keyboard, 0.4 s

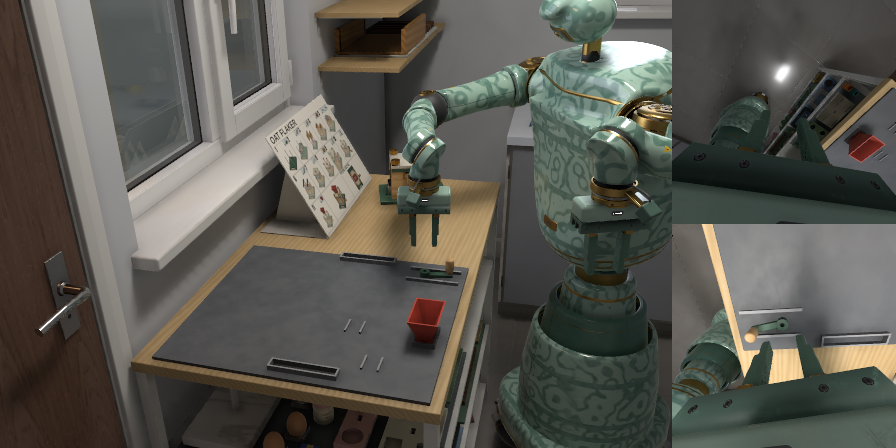R 161 675 1328, 1 100 1, -99 1 13, 34. L 419 564 986, 1 100 0, -100 1 -5, 38. Base. Camera 772, -2 43 90, 100 5 0

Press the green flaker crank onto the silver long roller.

R> d1 f14 s4
